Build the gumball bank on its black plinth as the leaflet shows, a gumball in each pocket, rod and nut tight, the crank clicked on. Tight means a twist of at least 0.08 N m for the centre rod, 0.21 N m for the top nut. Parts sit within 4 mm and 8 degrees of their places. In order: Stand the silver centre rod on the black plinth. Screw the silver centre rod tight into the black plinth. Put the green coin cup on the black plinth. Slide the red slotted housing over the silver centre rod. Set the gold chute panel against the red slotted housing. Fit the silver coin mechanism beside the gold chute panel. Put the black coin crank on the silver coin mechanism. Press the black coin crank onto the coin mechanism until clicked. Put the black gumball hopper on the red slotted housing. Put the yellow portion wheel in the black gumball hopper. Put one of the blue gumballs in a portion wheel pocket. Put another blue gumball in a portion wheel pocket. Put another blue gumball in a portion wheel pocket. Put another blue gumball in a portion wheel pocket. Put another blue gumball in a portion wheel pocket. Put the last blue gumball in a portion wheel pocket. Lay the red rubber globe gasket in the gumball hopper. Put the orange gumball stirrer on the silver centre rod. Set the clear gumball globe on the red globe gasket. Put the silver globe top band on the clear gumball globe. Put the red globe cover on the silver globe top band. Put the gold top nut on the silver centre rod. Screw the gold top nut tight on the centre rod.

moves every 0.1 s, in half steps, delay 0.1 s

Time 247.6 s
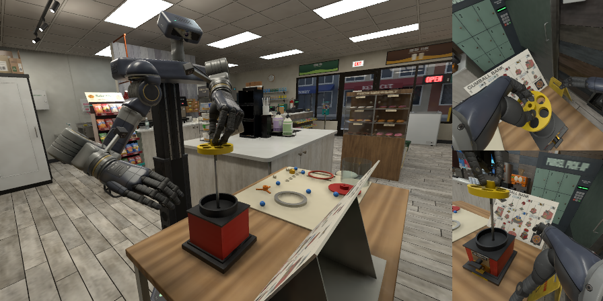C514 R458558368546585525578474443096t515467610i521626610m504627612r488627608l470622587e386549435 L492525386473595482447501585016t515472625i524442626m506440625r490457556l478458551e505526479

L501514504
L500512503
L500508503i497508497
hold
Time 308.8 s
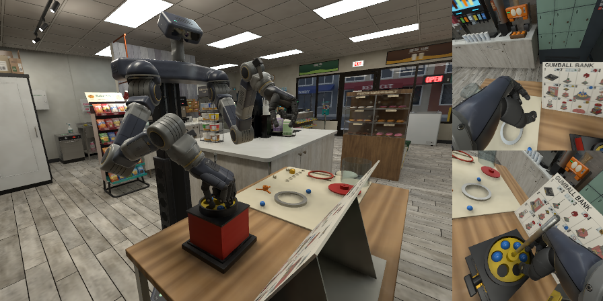C514 R494566378501599513599500488019t515521624i515567625m506545564r490542558l478541553e411544415 L546520418489590459403498523016t515475624i515432625m506457575r490460566l479461559e517537491

R501456499t500503500e499480479
R499466501t500504500i500501500m500498503r500500502l500499502e497482483
R497484503t500503500i500498500m500500506r500500504l500499504
Ri501498500m500500506r500499503l500499503
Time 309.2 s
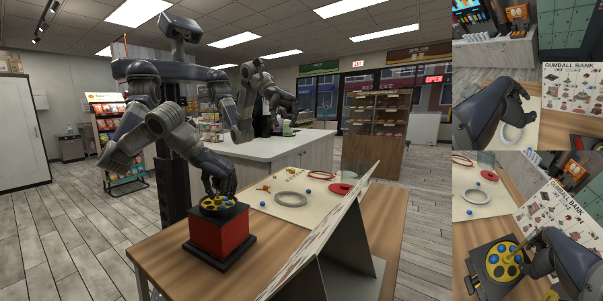C514 R494560377502599513599500488017t515524624i514570626m506543567r490541560l478540555e410541412 L546520419489590459403498523016t515475624i515432625m506457575r490460566l479461559e517537491

R500498503m500500502r500500502
Rm500500502r500500502l500500502
Rm500500502r500500502
Rr500500502
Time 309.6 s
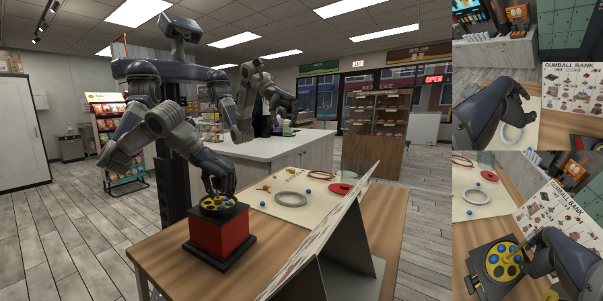C514 R494560377502599513599500488016t515525624i515569626m506544571r490541563l478540558e410541412 L546520418489590459403498523016t515475624i515432625m506457575r490460566l479461559e517537491

R501498504m500500502r500500502l501500502
Rm500500502
R501500504m500500502r500500502
Rm500500502r500499501
hold
